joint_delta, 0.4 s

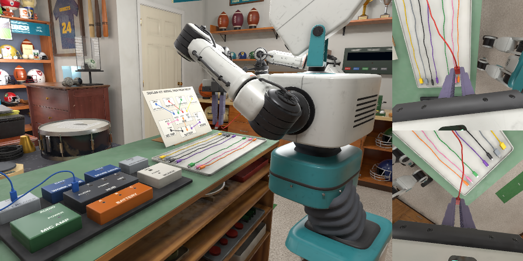R joints 123 53 -110 83 -73 105 -19, 474 -370 186, -7 -7 -99, 73 -69 0, 12. L joints 124 5 -108 78 -54 87 -5, 443 -8 168, -2 4 -100, -95 -32 1, 15. Torso joints 335. Base. Camera -256 763 380, 71 -66 -23, -68 -73 1

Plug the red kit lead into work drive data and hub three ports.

R530538513531516486733488 L488470536414497452507485 B500500500
